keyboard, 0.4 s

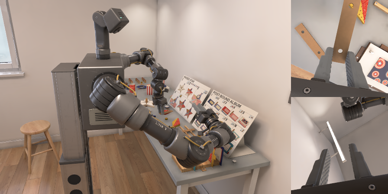R 289 443 1089, -39 -34 85, -84 -24 -48, 32. L 117 608 1368, 17 98 11, 54 1 -84, 23. Base. Camera 731, 0 34 94, 100 -1 0

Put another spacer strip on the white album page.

L> d23 f39 s90 e10 x23
